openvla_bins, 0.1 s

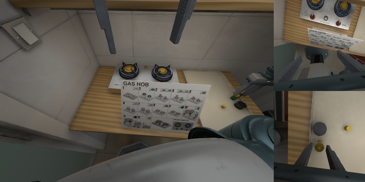R 713 20 630, 0 60 80, -99 -9 6, 49. L 18 -105 190, 1 60 80, 96 -22 16, 128. Base. Camera 584, 0 -60 -80

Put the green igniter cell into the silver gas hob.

128 128 128 128 128 128 37 128 128 128 128 128 128 255 128 128 128
